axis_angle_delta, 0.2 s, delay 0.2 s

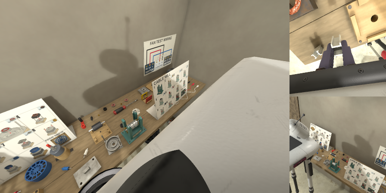R 495 436 100, 0 2 -100, -19 -98 -2, 19. Base. Camera 231 -54 610, 54 -48 -69, -66 -75 0

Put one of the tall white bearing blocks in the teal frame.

position: 3.7 -8.0 3.8; rotation: -0.01 0.02 -1.00 22.4; gripper: 1.0
base: 0.0 0.0 0.0
